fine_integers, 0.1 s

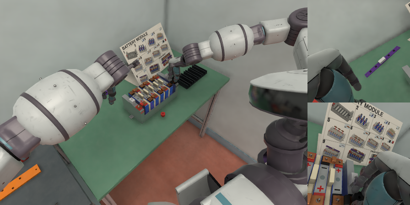R 753 -167 155, 0 2 -100, 98 -17 -1, 15, tips 21 39 152, 34 73 155, 8 77 154. L 641 259 310, 1 0 -100, -93 -36 -1, 11, tips 22 -36 153, 23 -81 155, 9 -54 93. Base. Camera 101 331 850, 58 -32 -75, -50 -87 -2
75285,-16661,15511,-23952,-20113,-126,1540,2120,3923,15243,3434,7299,15460,849,7707,15414,64066,25905,30987,-25851,17834,-130,1123,2171,-3576,15346,2294,-8052,15548,867,-5426,9274,0,0,0

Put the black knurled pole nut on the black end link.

75479,-16626,15472,-28144,-13891,157,59,2384,5985,14560,3173,6216,15058,811,6761,15047,64062,25977,30827,-25864,17841,-117,1144,2181,-3551,15350,2253,-8032,15538,865,-5432,9290,-16,7,-2
